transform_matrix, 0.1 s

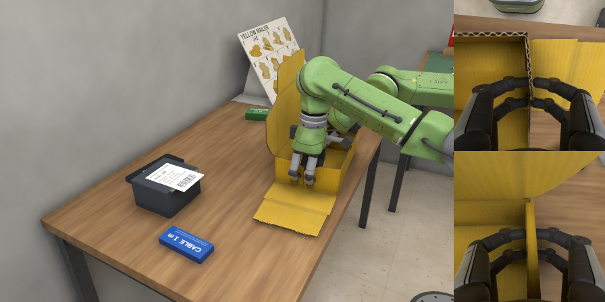R 580 -122 23, 65 -3 -76, 2 -100 5, 5, tips 19 -10 128, 18 11 128, -18 10 129, -18 -11 128. L 529 108 32, 3 1 -100, -1 100 1, 2, tips 18 12 130, 18 -7 130, -18 -8 130, -18 9 130. Base. Camera 322 804 512, 46 -75 -48, -87 -50 -5
right matrix: 0.757 0.017 0.654 0.580 0.048 -0.998 -0.030 -0.122 0.652 0.053 -0.756 0.023; gripper: 0.005; thumb: 0.019 -0.010 0.128; index: 0.018 0.011 0.128; middle: -0.018 0.010 0.129; ring: -0.018 -0.011 0.128
left matrix: -0.999 -0.012 0.035 0.529 -0.011 1.000 0.010 0.108 -0.035 0.010 -0.999 0.032; gripper: 0.002; thumb: 0.018 0.012 0.130; index: 0.018 -0.007 0.130; middle: -0.018 -0.008 0.130; ring: -0.018 0.009 0.130
base: 0.000 0.000 0.000

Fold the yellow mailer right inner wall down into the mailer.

right matrix: 0.741 0.023 0.672 0.580 0.053 -0.998 -0.024 -0.122 0.670 0.053 -0.741 0.021; gripper: 0.000; thumb: 0.019 -0.002 0.123; index: 0.018 -0.005 0.118; middle: -0.018 -0.005 0.118; ring: -0.018 0.003 0.120
left matrix: -0.999 -0.012 0.036 0.527 -0.012 1.000 0.010 0.108 -0.036 0.010 -0.999 0.043; gripper: 0.009; thumb: 0.018 0.016 0.130; index: 0.018 -0.012 0.130; middle: -0.018 -0.013 0.130; ring: -0.018 0.013 0.130
